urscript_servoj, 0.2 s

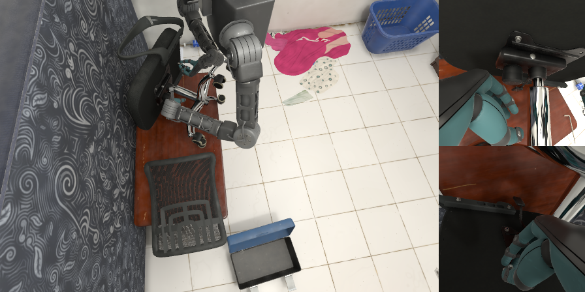R joints 13 26 -97 118 -41 -115 -30, 223 -116 678, 67 -74 -11, 34 43 -84, 3, tips 15 36 124, 24 53 125, 7 55 125, -10 42 57. L joints 2 41 -35 115 64 -73 33, 288 94 667, -69 -38 -62, -73 42 55, 22, tips 15 -29 124, 21 -66 126, 4 -66 125, -12 -66 122. Torso joints 243. Base. Camera 322 795 1839, -12 -32 -94, -95 32 1
servoj([0.2186, 0.4455, -1.6940, 2.0597, -0.7103, -2.0084, -0.5251]) # right
rq_move(246) # right
set_thumb([0.015, 0.036, 0.124]) # right
set_index([0.024, 0.053, 0.125]) # right
set_middle([0.007, 0.055, 0.125]) # right
set_ring([-0.010, 0.042, 0.057]) # right
servoj([0.0382, 0.7135, -0.6181, 2.0069, 1.1182, -1.2788, 0.5722]) # left
rq_move(196) # left
set_thumb([0.015, -0.029, 0.124]) # left
set_index([0.021, -0.066, 0.126]) # left
set_middle([0.004, -0.066, 0.125]) # left
set_ring([-0.012, -0.066, 0.122]) # left
set_torso([0.243])
set_base([0.000, 0.000, 0.0000])

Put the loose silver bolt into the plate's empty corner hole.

servoj([0.1784, 0.3658, -1.6514, 1.9372, -0.8358, -2.0140, -0.6926]) # right
rq_move(255) # right
set_thumb([0.016, 0.042, 0.122]) # right
set_index([0.023, 0.050, 0.124]) # right
set_middle([0.006, 0.052, 0.124]) # right
set_ring([-0.010, 0.041, 0.058]) # right
servoj([0.0384, 0.7130, -0.6180, 2.0057, 1.1182, -1.2782, 0.5714]) # left
set_thumb([0.015, -0.028, 0.124]) # left
set_middle([0.004, -0.066, 0.124]) # left
set_base([0.000, 0.000, -0.0001])
